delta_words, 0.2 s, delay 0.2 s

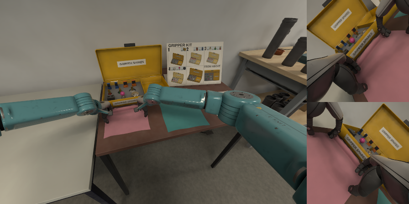R -57 482 466, -1 100 2, -45 -2 89, 44, tips 15 18 124, 22 76 125, 4 76 125. L -242 481 423, 0 100 2, 5 2 -100, 44, tips 15 -18 124, 21 -76 125, 4 -76 126. Base. Head -14 41. Camera 497, 0 66 75, 100 0 0

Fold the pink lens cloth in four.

R down 3 open 1t500499501i500500500m500500500 L down 5 open 1t500500500i500500500m500500500 B500500500 E499500
